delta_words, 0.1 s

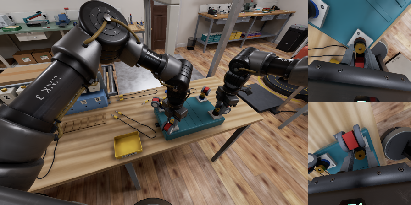R 357 490 447, 0 100 1, 11 1 -99, 32. L 89 490 361, 0 100 0, 65 0 -76, 32. Base. Camera 602, 0 70 71, 100 0 0

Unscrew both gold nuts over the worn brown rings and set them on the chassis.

R left 1 near 3 cw 30 open 1 L left 1 away 3 cw 30 B500500500
